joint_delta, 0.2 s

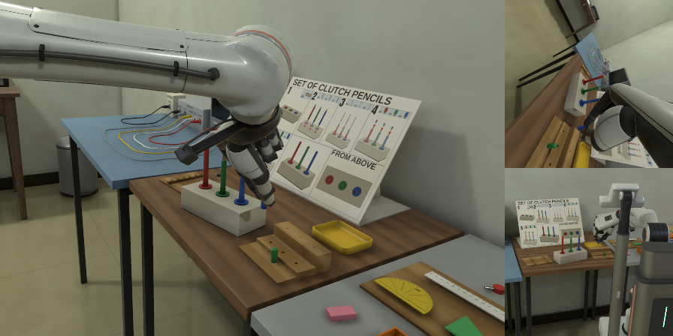R joints 0 -16 110 25 80 -141, 508 160 121, 49 12 -86, -11 99 7, 0, tips 21 53 176, 23 79 178, 9 63 89, -14 60 80, -31 59 73. Torso joints 162. Camera 249 -454 388, 34 89 -32, 94 -34 6

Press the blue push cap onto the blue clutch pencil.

R437502460491472581500t502518494i503481493m500500500r500501500l501500500
